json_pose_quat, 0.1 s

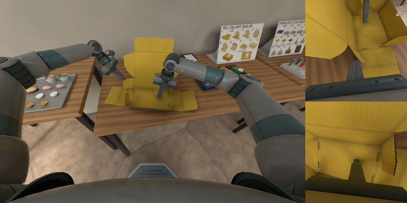R 591 -40 15, 2 20 -98, -10 -97 -20, 0. L 700 196 56, -4 -51 -86, -100 10 -1, 0. Base. Head 0 51. Camera 131 1 538, 62 0 -78, 0 -100 0
{"right": {"position": [0.591, -0.040, 0.015], "rotation": [0.101, -0.993, 0.054, -0.007], "gripper": 0.000}, "left": {"position": [0.700, 0.196, 0.056], "rotation": [0.194, 0.646, -0.715, 0.181], "gripper": 0.000}, "base": [0.000, 0.000, 0.000], "head": [0.000, 0.896]}

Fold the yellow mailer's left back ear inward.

{"right": {"position": [0.590, -0.039, 0.010], "rotation": [0.102, -0.993, 0.054, -0.005]}, "left": {"position": [0.665, 0.173, 0.067], "rotation": [0.125, 0.663, -0.714, 0.187]}, "head": [0.001, 0.896]}
